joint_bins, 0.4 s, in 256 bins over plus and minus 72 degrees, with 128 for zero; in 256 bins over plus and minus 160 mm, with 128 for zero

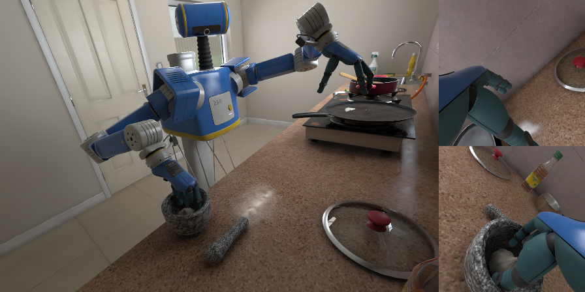R joints -33 61 40 128 70 -71 10, 372 -472 72, 0 0 -100, 100 0 0, 37, tips 15 9 124, 15 78 125, 6 45 63. L joints 94 36 -54 89 63 -98 66, 612 -14 296, 0 0 -100, -100 0 0, 96, tips 15 12 123, 21 -106 124, 4 -106 125. Torso joints 562. Camera 734 -711 429, -62 67 -41, 76 64 -11

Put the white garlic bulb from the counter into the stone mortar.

130 133 137 128 136 120 130 99 128 129 128 128 130 128 128 127 130 128 128 128 128 128 128 128 255 128 128 128 128 128 128 128 128 128 128
